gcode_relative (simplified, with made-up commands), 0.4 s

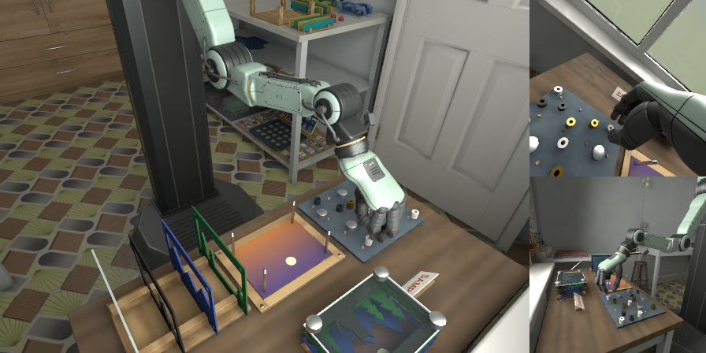R 761 89 779, 0 0 -100, 100 3 0, 20, tips 20 36 149, 31 75 150, 8 76 150, -14 48 80. Base. Camera 1060 -389 1304, -65 45 -61, 57 82 1

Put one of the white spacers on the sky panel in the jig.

G91 G1 X1.0 Y-0.7 Z-5.1 A0.0 B0.0 C0.0 S20.2
